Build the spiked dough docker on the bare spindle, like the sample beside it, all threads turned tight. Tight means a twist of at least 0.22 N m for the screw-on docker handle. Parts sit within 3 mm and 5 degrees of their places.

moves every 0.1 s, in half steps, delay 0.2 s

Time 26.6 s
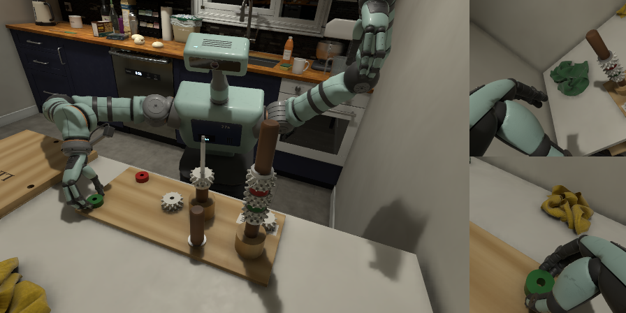C533 R422611366544589488474500403030t513517605i518559605m504559605e362591450 L561524377500600500508500600080t513510603i518411604m503410605e592540431

R554432500
R569430500t501512497i500489497
R575432500t501514497i500488497m500496499
R576434502t501516497
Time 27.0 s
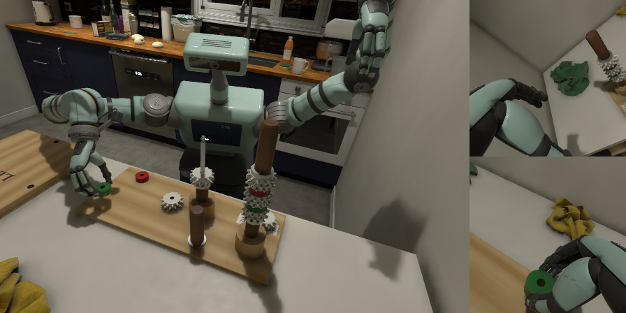C533 R431599366544589489474500403030t513516604i517558605m504559605e365589443 L561524377500600500508500600080t513510603i518411604m503410605e592540431

R576434502t501517496i499488496m500496498
R574432503
R572432503500500500500i499488497
R571432501
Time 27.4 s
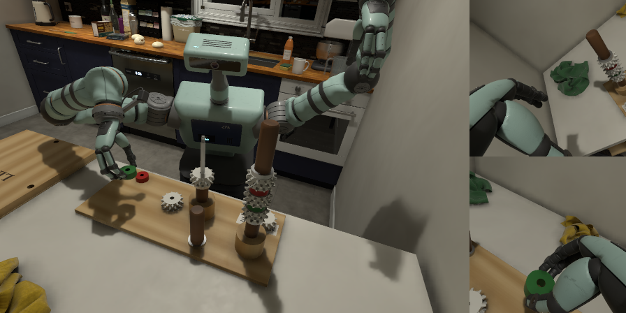C533 R448585366544589489474500403029t512516604i518558605m504558605e375582428 L561524377500600500508500600080t513510603i518411604m503410605e592540431

R571432501
R571432501e570456462
R571432501e576460467
R567438500
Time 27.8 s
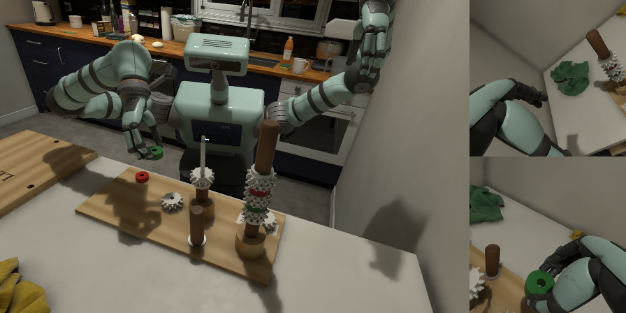C533 R464570365544589489474501403029t512516604i517558605m503558605e389571418 L561524377500600500508500600080t513510603i518411604m503410605e592540431

R559446501
R545458503498500499500
R530470503
R515480502t502514497i500489497m500497499
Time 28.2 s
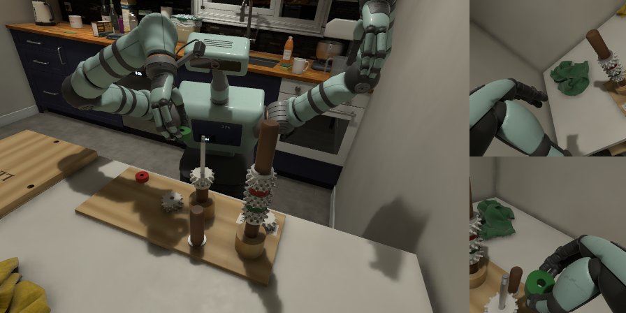C533 R478558365544589489474501403029t512516604i517558605m503558605e405560413 L561524377500600500508500600080t513510603i518411604m503410605e592540431

Rt502512498i500490498m500498500
R499496502
hold
Rt501512498
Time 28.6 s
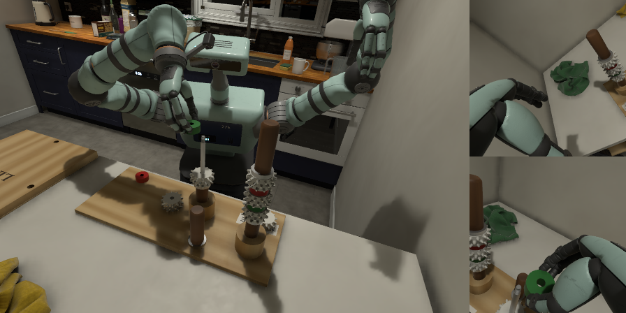C533 R482555365544589489474500403030t513516604i518558606m503559605e410557413 L561524377500600500508500600080t513510603i518411604m503410605e592540431

R507498502
R525500501
R532500501
R523502501
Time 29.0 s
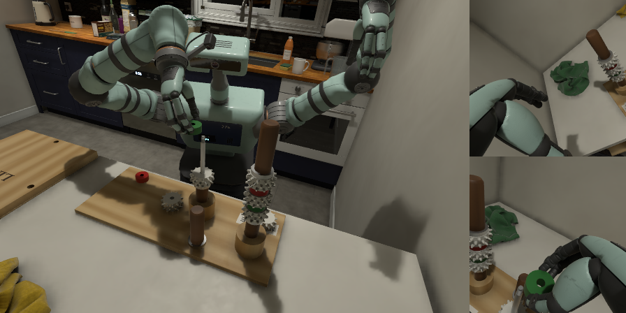C533 R483555365544589488474500403030t513516604i518558606m503559605e410557413 L561524377500600500508500600080t513510603i518411604m503410605e592540431

R511502501
R501504504
R497504503
R497504503
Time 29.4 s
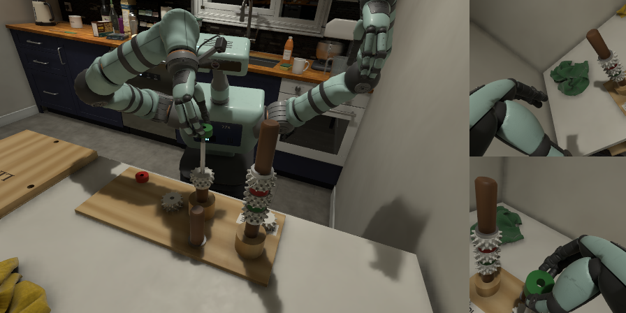C533 R488556364544589488474500403030t513516604i518558606m503559605e414557411 L562524377500600500508500600080t513510603i518411604m503410605e592540431

R499504502
R499506502
R499510502
R499512502
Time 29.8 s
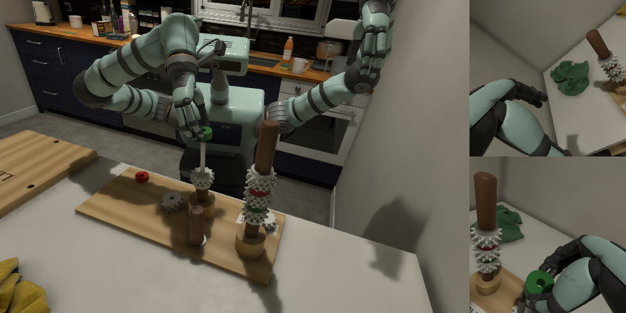C533 R488558364544589488474500403030t513516604i518558606m503559605e414558411 L561524377500600500508500600080t513510603i518411604m503410605e592540431

R497516503
R497520505
R499526502
R499534502
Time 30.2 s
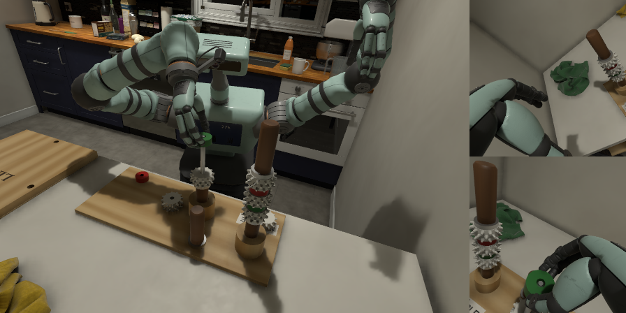C533 R488562364544589488474500403030t513516604i518558606m503559605e412559411 L561524377500600500508500600080t513510603i518411604m503410605e592540431

R499546502e488534487
R499556502e489546485
R499554502e488538489
R497540503e489530493
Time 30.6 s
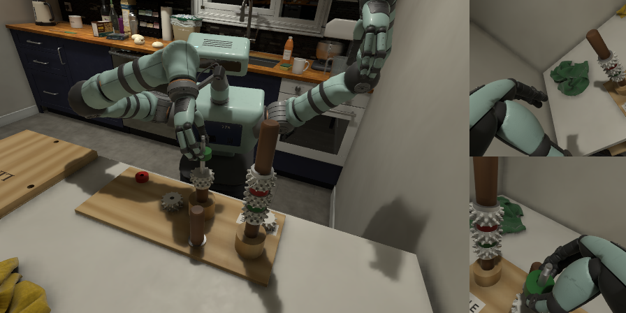C533 R488571364544589488474500403030t513516604i518558606m503559605e410564409 L561524377500600500508500600080t513510603i518411604m503410605e592540431

R497524505
R499512504
R501506502
hold
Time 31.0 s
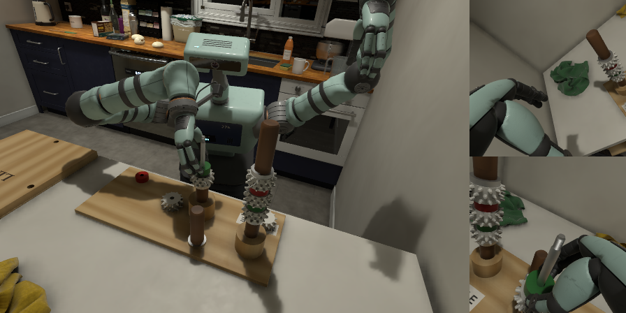C533 R488580365544589488474500403030t513516604i518558606m503559605e407571408 L561524377500600500508500600080t513510603i518411604m503410605e592540431

hold
R499498502500502500500t501509499i499492498m500499500
R499498502500504500500t500503500i500497500
R499498502500504500500t500499500i500501500m500501500
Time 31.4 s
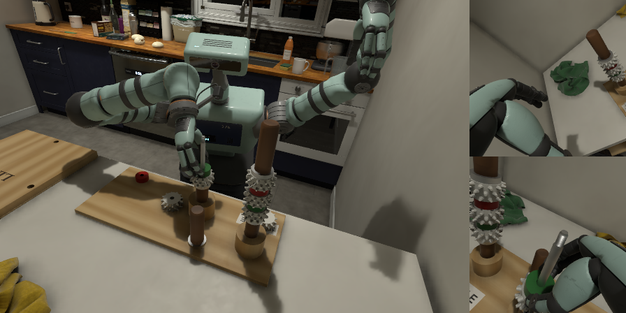C533 R488580364544589488474500404030t513516604i518558606m503558605e408571408 L561524377500600500508500600080t513510603i518411604m503410605e592540431

R495502504t500499500i500502500m500502500
R480518508500498500500t500499500i500502500m500503500
R460538512500496500500t500498500i500502500m500503501
R441566514t500495500i500507500m499509502
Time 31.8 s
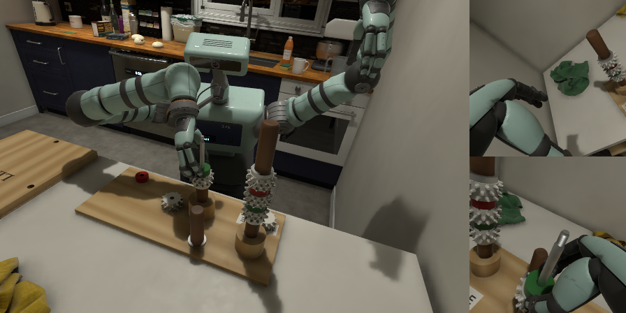C533 R487581365544589487472499404033t513514605i518560606m504559604e407570408 L562524377500600500508500600080t513510603i518411604m503410605e592540431

R428592511t500490500i500514499m497517504
R506484492499500498500t500502500i499502500m497507504
Rt500507500i500496500m499497501
Ri500492500m500493500
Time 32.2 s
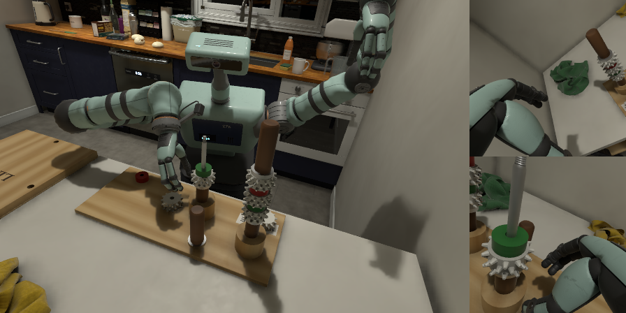C533 R479587365545588486474498404050t512508605i518571606m503570606e398576410 L560524376500600501508499600080t513510603i518411604m503410605e591540431

Rm501495499
hold
R490500501t500496500i500504500m500504500
R473504506502494499500t500490500i500510500m500510500
